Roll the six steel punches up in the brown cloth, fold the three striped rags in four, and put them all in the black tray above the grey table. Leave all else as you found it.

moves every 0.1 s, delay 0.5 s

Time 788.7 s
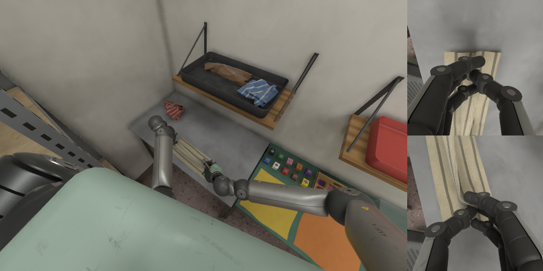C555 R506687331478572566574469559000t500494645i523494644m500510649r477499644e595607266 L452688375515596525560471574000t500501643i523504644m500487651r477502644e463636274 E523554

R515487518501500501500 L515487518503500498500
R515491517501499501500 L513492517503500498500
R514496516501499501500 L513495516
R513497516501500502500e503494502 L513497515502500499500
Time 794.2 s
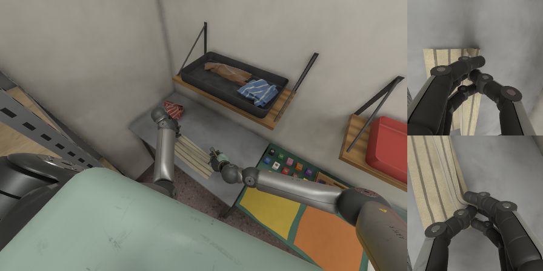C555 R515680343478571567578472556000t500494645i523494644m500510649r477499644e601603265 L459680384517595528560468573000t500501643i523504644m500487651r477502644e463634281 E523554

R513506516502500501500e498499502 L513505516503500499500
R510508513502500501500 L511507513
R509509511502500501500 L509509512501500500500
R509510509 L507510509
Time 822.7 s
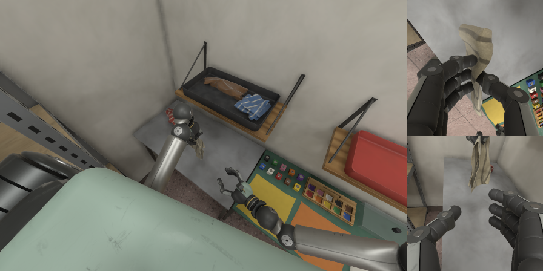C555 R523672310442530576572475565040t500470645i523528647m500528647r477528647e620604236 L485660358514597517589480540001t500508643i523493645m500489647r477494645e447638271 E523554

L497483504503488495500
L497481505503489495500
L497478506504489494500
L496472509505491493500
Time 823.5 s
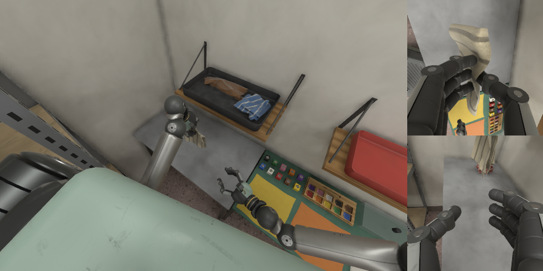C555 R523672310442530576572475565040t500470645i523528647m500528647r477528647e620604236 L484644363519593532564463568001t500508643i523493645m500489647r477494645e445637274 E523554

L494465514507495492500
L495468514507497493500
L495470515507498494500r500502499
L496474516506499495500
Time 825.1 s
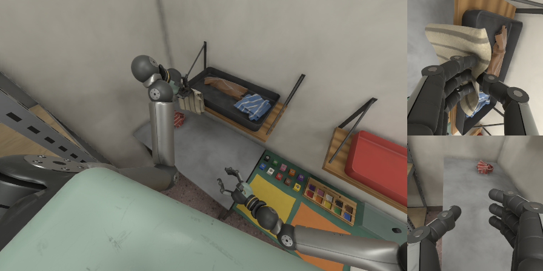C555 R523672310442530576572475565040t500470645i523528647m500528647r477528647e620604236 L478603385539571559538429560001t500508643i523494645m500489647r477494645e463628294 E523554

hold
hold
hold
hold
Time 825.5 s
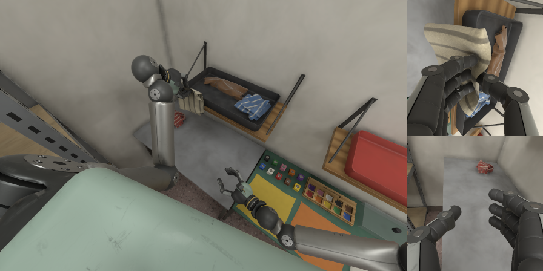C555 R523672310442530576572475565040t500470645i523528647m500528647r477528647e620604236 L478603385539571559538429560001t500508643i523494645m500489647r477494645e463628294 E523554

hold
hold
hold
hold
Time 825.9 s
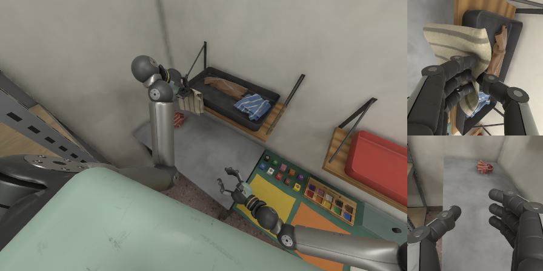C555 R523672310442530576572475565040t500470645i523528647m500528647r477528647e620604236 L478603385539571559538429560001t500508643i523494645m500489647r477494645e463628294 E523554

hold
hold
hold
hold
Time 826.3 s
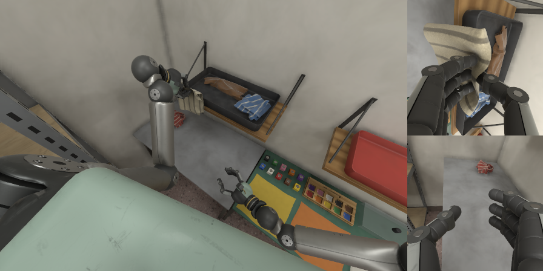C555 R523672310442530576572475565040t500470645i523528647m500528647r477528647e620604236 L478603385539571559538429560001t500508643i523494645m500489647r477494645e463628294 E523554

hold
hold
L504499506499500501500
L508500513498501502500
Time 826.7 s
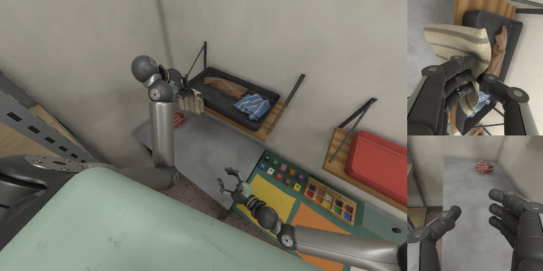C555 R523672310442530576572475565040t500470645i523528647m500528647r477528647e620604236 L478603385539571559538429560001t500508643i523494645m500489647r477494645e463628294 E523554

L510501516498501502500
L510500516498501502500
L509500515497501502500
L509500515497501502500
L510501515498501502500
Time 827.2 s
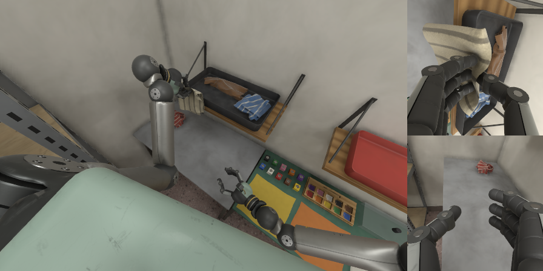C555 R523672310442530576572475565040t500470645i523528647m500528647r477528647e620604236 L479603387538572558539430560001t500508643i523494645m500489647r477494645e463627297 E523554

L510501515498500502500
L510502514497500502500
L510503514496501503500t500494498
L510504514496501504500
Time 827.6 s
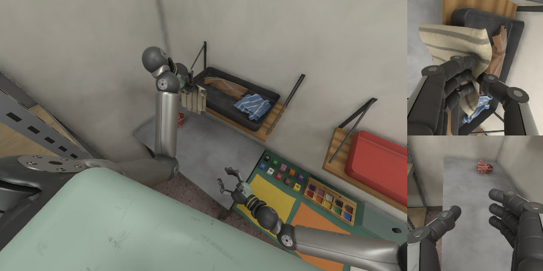C555 R523672310442530576572475565040t500470645i523528647m500528647r477528647e620604236 L484604394537576554542435563001t500508643i523494645m500489647r477494645e463623303 E523554

L510503514496500504500
L510504514495500503500m500507498
L511505514495501503500i500501500
L511505513496501504500r500502499
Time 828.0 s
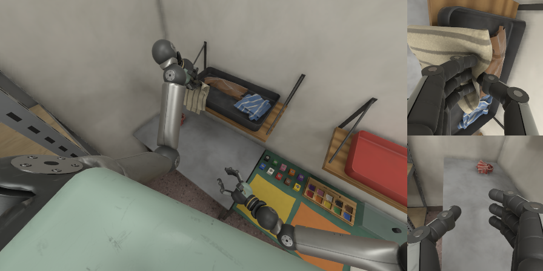C555 R523672310442530576572475565040t500470645i523528647m500528647r477528647e620604236 L488606401535579550545439565001t500508643i523494645m500489647r477494645e464619309 E523554

L510504513496500504500i500502499
L510504513495500504500
L509504513495500504500
L509504512495501504500
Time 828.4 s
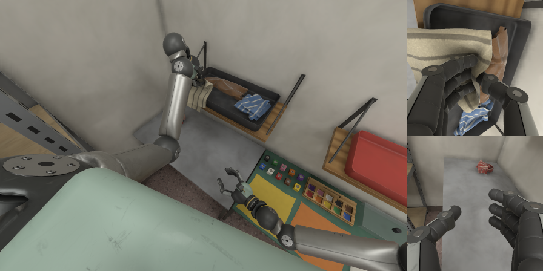C555 R523672310442530576572475565040t500470645i523528647m500528647r477528647e620604236 L493608408530585544549447569001t500507643i523494645m500489647r477494645e465613315 E523554

L509505512494501503500
L509505511494500503500
L510504512495500504500
L510504512495501504500
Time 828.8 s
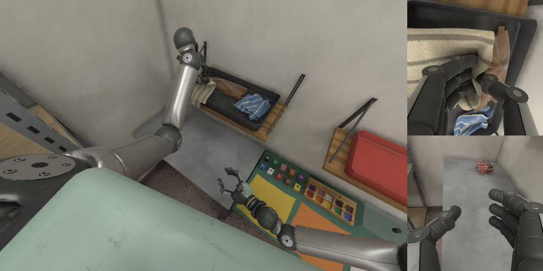C555 R523672310442530576572475565040t500470645i523528647m500528647r477528647e620604236 L498611414525590537552456573000t500507643i523495645m500489647r477494645e467606321 E523554

L509504510495501503500m500508497
L505502506497500502500
hold
hold
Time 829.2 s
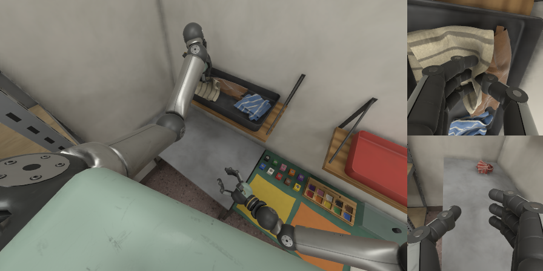C555 R523672309442530576572475565040t500470645i523528647m500528647r477528647e619604236 L502613420520594528555466576000t500507643i523495645m500489647r477495645e471596327 E523554

hold
hold
hold
L498499498
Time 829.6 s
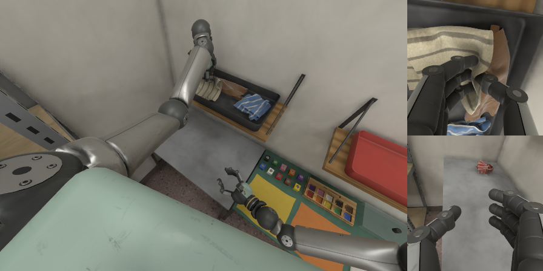C555 R523672309442530576572475565040t500470645i523528647m500528647r477528647e619604236 L505615424516596522557473578000t500507643i523495645m500489647r477495645e473588330 E523554

hold
hold
hold
L502501502499500501500
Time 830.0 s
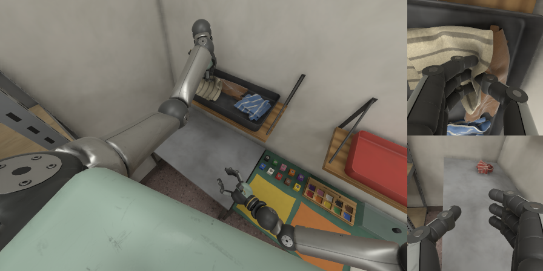C555 R523672309442530576572475565040t500470645i523528647m500528647r477528647e620604236 L505615424516596522557473577000t500507643i523495645m500489647r477495645e473589330 E523554

L504504505498500502500
L505505507497500502500
L505505506497500502500
L505503506497500502500
L504503505498500502500
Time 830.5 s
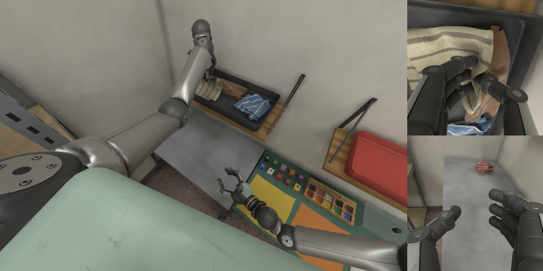C555 R523672309442530576572475565040t500470645i523528647m500528647r477528647e620604236 L505615424516596522557473578000t500507643i523495645m500489647r477495645e473588331 E523554

L502501501499500501500
L500500498
hold
hold
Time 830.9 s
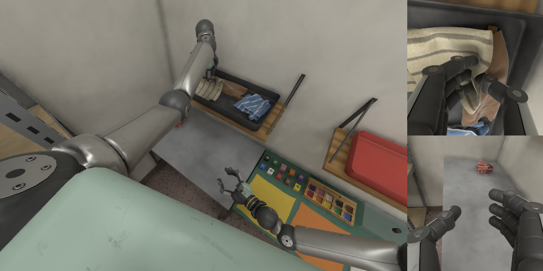C555 R523672309442530576572475565040t500470645i523528647m500528647r477528647e619604236 L507618427512598517558479579000t500507643i523495645m500489647r477495645e476577334 E523554

hold
hold
hold
hold
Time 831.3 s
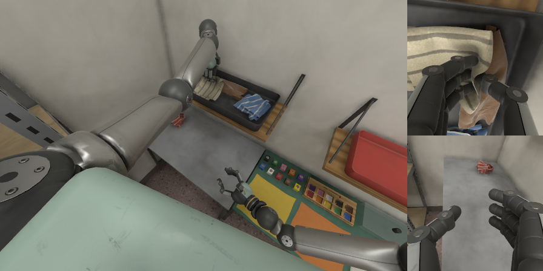C555 R523672309442530576572475565040t500470645i523528647m500528647r477528647e619604236 L509619429511598516558481579000t500507643i523495645m500489647r477495645e477573334 E523554

L498499497
hold
hold
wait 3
L500498499501500499500r500501500
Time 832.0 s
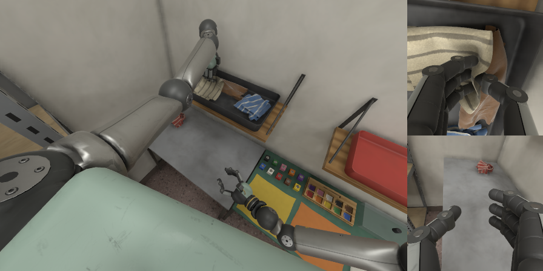C555 R523672309442530576572475565040t500470645i523528647m500528647r477528647e619604236 L509619429511598516558481579000t500507643i523495645m500489647r477495645e477574334 E523554

L501498501502500499500t500498499i500497501m500504498r500498501
L501498501502500499500t500508501i500490502m500496499r500490502
L501497500502500499500t500516502i500484502m500489500r500484502
L501497501502500498500t500517502i500485501m500488500r500485501
L501498501502500498500t500513501
L501497501502500499500t500507500r500495500
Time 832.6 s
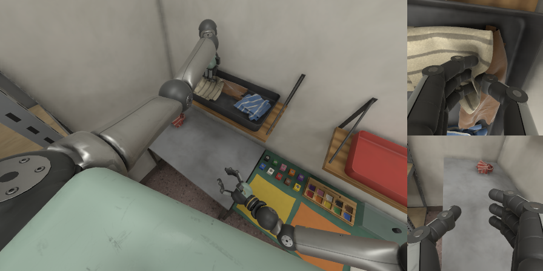C555 R523672309442530576572475565040t500470645i523528647m500528647r477528647e619604236 L509619429512598517558480579000t500507643i523495645m500489647r477495645e477574334 E523554

L501496500502500499500
L501494501503500498500
L501493501503500498500
L501492500503500498500
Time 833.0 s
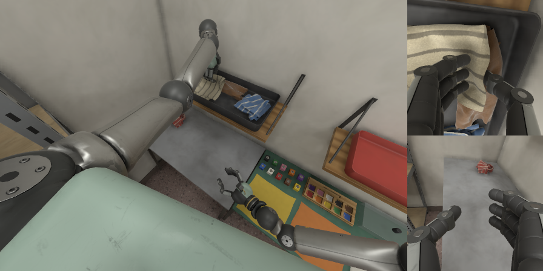C555 R523672309442530576572475565040t500470645i523528647m500528647r477528647e619604236 L510618431514597519558476578023t500520645i523480647m500480647r477480647e477574334 E523554

L500491500503500498500
L499490499503500498500
L499488498503500498500
L498486497503500498500
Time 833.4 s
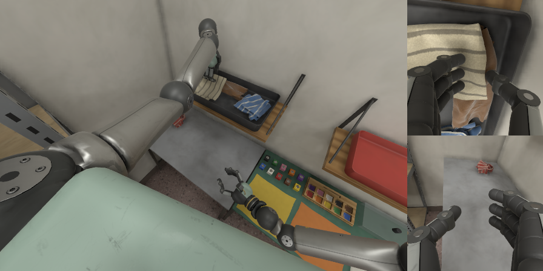C555 R523672309442530576572475565040t500470645i523528647m500528647r477528647e619604236 L511616432516596523557472577030t500525645i523477647m500477647r477477647e477575334 E523554

L497484497503500498500
L497483496503500498500
L497484496502500498500
L497490497501500498500
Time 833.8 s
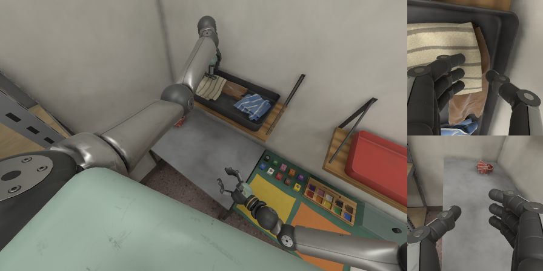C555 R523672309442530576572475565040t500470645i523528647m500528647r477528647e619604236 L512612433519594527556467576030t500525645i523477647m500477647r477477647e478578333 E523554

hold
hold
hold
hold
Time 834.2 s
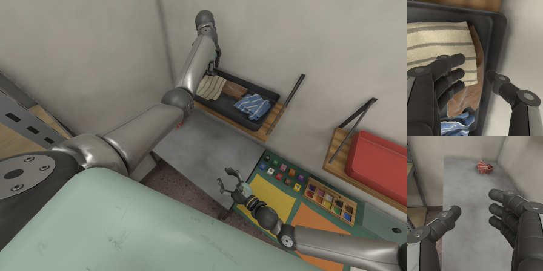C555 R523672309442530576572475565040t500470645i523528647m500528647r477528647e619604236 L511606432522593531555462574030t500525645i523477647m500477647r477477647e477581332 E523554

hold
L492497491505506503500t500503500i500496500m500497500r500496500
L486495483509512507500t500507500i500493500m500494500r500493500
L483494479510514508500t500510500i500490500m500490500r500490500
L484493480510514508500t500512500i500489500m500489500r500489500
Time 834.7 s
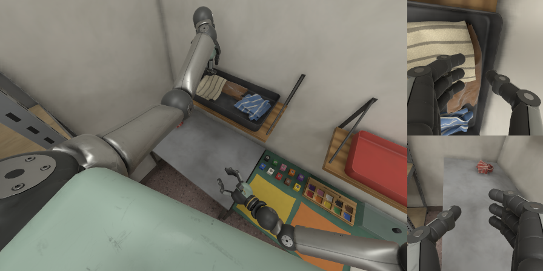C555 R523672309442530576572475565040t500470645i523528647m500528647r477528647e619604236 L511604432523592531555461574030t500525645i523477647m500477647r477477647e477581332 E523554

L484494481509514508500t500512500i500488500m500488500r500488500
L484495481509514507500t500513500i500488500m500488500r500488500
L484495481509514507500t500511500i500489500m500489500r500489500
L485495481509515508500i500493500
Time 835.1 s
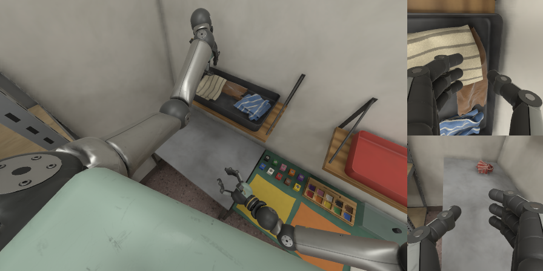C555 R523672309442530576572475565040t500470645i523528647m500528647r477528647e619604236 L506603426520590538568459561040t500530645i523472647m500472647r477472647e472592328 E523554

L484495482509515508500e494521484
L483497482509514507500
L482499481508514508500
L482501480506514510500
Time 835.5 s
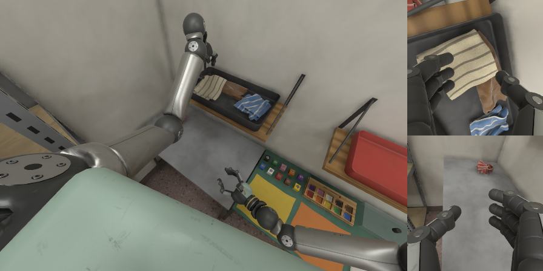C555 R523672309442530576572475565040t500470645i523528647m500528647r477528647e620604236 L500600418519586547583460538067t500543645i523458647m500458647r477458647e466604323 E523554

L481503480506514511500
L480504481506514511500
L480505482505514511500
L480506481505514511500
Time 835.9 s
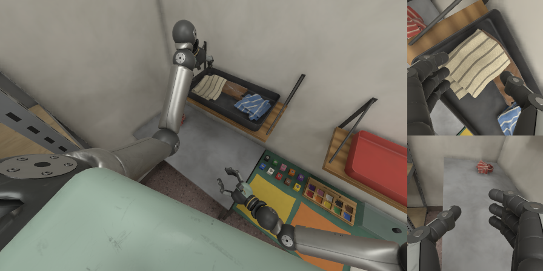C555 R523672310442530576572475565040t500470645i523528647m500528647r477528647e620604236 L492599411520581554594468513074t500547645i523455647m500454647r477454647e463613316 E523554

L481506481506513511500
L481505481506513511500
L480505481506514511500
L480506481505514511500
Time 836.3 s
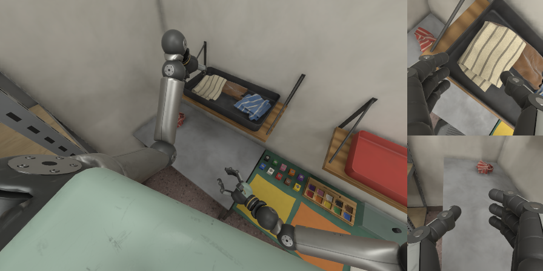C555 R523672310442530576572475565040t500470645i523528647m500528647r477528647e620604236 L484601403518580557598485490075t500547645i523455647m500454647r477454647e460620309 E523554

L481508483505514511500
L482510486505514511500
L484511489503514512500
L486512492501514512500
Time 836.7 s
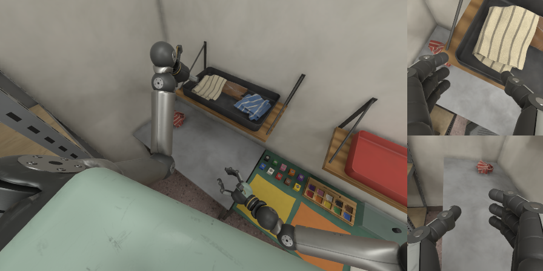C555 R523672310442530576572475565040t500470645i523528647m500528647r477528647e620604236 L475604395517577561595503469075t500547645i523455647m500454647r477454647e460626300 E523554

L487515495500514512500
L487515497500514513500
L487516497500514513500
L487517496500513513500
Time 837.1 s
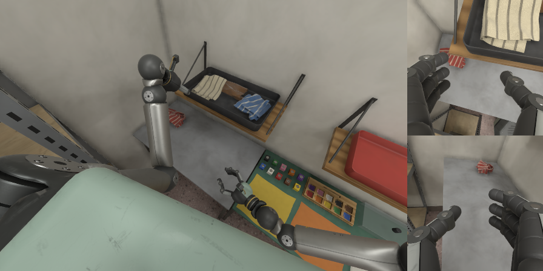C555 R523672310442530576572475565040t500470645i523528647m500528647r477528647e620604236 L468608389517576563584522450075t500547645i523455647m500454647r477454647e463630292 E523554

L487517496500513513500
L487517497500514512500
L488517497500514512500e502501495
L489517498500514513500
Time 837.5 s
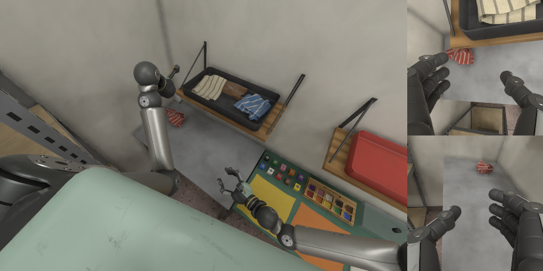C555 R523672310442530576572475565040t500470645i523528647m500528647r477528647e620604236 L462615387515579559566536434075t500547645i523455647m500454647r477454647e465631288 E523554

L490518499500514512500
L490519499499514511500
L491520500499515511500
L492520502499515511500
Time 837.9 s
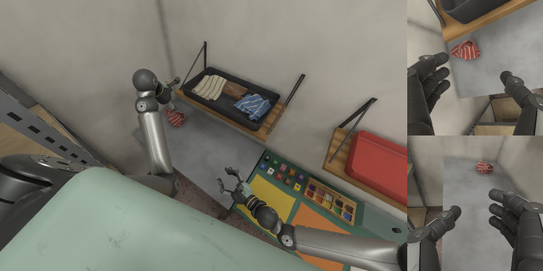C555 R523672310442530576572475565040t500470645i523528647m500528647r477528647e620604236 L457623386512582556543547423075t500547645i523455647m500454647r477454647e465632285 E523554

L492520502499515511500
L493520503498515511500
L493521503498515511500
L493521502499515511500
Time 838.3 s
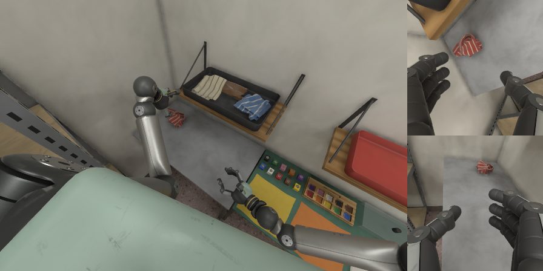C555 R523672310442530576572475565040t500470645i523528647m500528647r477528647e620604236 L453632386509584553515551416075t500547645i523455647m500454647r477454647e464633283 E523554

L493520502499514511500
L493518502499513510500
L496511501499508506500
L499503500500503502500
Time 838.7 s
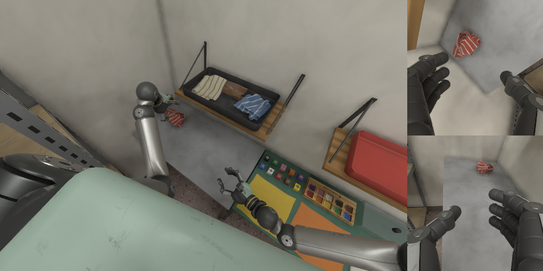C555 R523672310442530576572475565040t500470645i523528647m500528647r477528647e620604236 L450641388506587549486549414075t500547645i523455647m500454647r477454647e460634283 E523554

hold
hold
hold
hold
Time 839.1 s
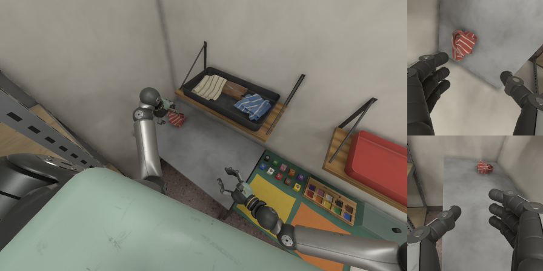C555 R523672310442530576572475565040t500470645i523528647m500528647r477528647e620604236 L447649389502588547464544418075t500547645i523455647m500454647r477454647e454635282 E523554

hold
L500499500
hold
hold
hold
